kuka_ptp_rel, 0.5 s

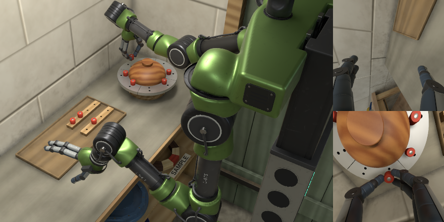R joints 8 51 51 -41 -110 -85, 707 -373 136, 0 1 -100, 41 91 1, 14, tips 0 -17 145, 12 14 146, -12 14 146. L joints 11 -8 139 0 -108 0, 510 306 180, 87 18 -46, -45 -9 -89, 126, tips 0 75 145, 12 -74 147, -12 -74 147. Torso joints 548. Base. Camera -177 935 1180, 35 -67 -65, -86 -50 4

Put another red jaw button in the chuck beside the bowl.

R: PTP_REL {A1 -0.20, A2 0.04, A3 -0.42, A4 -0.09, A5 -0.04, A6 0.49}
R: GRIP(0.5)
